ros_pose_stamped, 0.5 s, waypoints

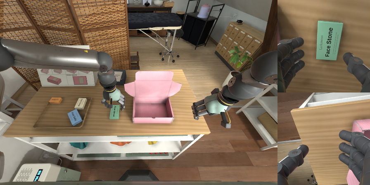R 401 -311 1033, 18 0 -98, 3 100 1, 53, tips 0 -36 145, 23 34 146, 0 34 146, -23 34 146. L 509 143 941, 0 1 -100, -3 100 1, 68, tips 0 44 145, 23 -42 147, 0 -42 147, -23 -42 147. Base. Head 0 49. Camera 133 -1 1490, 66 0 -75, 0 -100 0
right_pose: {position: {x: 0.4011, y: -0.3112, z: 1.0329}, orientation: {x: 0.014, y: 0.996, z: 0.003, w: 0.091}}
right_gripper: {position: 0.0526}
right_thumb: {thumb_x: 0.0000, thumb_y: -0.0358, thumb_z: 0.1447}
right_index: {index_x: 0.0230, index_y: 0.0344, index_z: 0.1462}
right_middle: {middle_x: 0.0000, middle_y: 0.0344, middle_z: 0.1464}
right_ring: {ring_x: -0.0230, ring_y: 0.0344, ring_z: 0.1463}
left_pose: {position: {x: 0.5089, y: 0.1433, z: 0.9406}, orientation: {x: -0.017, y: 1.000, z: 0.004, w: 0.001}}
left_gripper: {position: 0.0678}
left_thumb: {thumb_x: 0.0000, thumb_y: 0.0437, thumb_z: 0.1453}
left_index: {index_x: 0.0230, index_y: -0.0419, index_z: 0.1470}
left_middle: {middle_x: 0.0000, middle_y: -0.0419, middle_z: 0.1469}
left_ring: {ring_x: -0.0230, ring_y: -0.0419, ring_z: 0.1467}
base: {forward: 0.0000, left: 0.0000, turn_left: 0.000}
head: {pan: 0.000, tilt: 0.848}

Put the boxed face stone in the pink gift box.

right_pose: {position: {x: 0.4011, y: -0.3111, z: 1.0329}, orientation: {x: 0.014, y: 0.996, z: 0.003, w: 0.091}}
right_gripper: {position: 0.0525}
right_thumb: {thumb_x: 0.0000, thumb_y: -0.0359, thumb_z: 0.1446}
right_index: {index_x: 0.0230, index_y: 0.0345, index_z: 0.1463}
right_middle: {middle_x: 0.0000, middle_y: 0.0347, middle_z: 0.1465}
right_ring: {ring_x: -0.0230, ring_y: 0.0347, ring_z: 0.1464}
left_pose: {position: {x: 0.5095, y: 0.1516, z: 0.9360}, orientation: {x: -0.013, y: 1.000, z: 0.005, w: 0.001}}
left_gripper: {position: 0.0686}
left_thumb: {thumb_x: 0.0000, thumb_y: 0.0436, thumb_z: 0.1453}
left_index: {index_x: 0.0230, index_y: -0.0417, index_z: 0.1470}
left_middle: {middle_x: 0.0000, middle_y: -0.0416, middle_z: 0.1469}
left_ring: {ring_x: -0.0230, ring_y: -0.0417, ring_z: 0.1467}
base: {forward: 0.0000, left: -0.0001, turn_left: 0.000}
head: {pan: 0.001, tilt: 0.848}
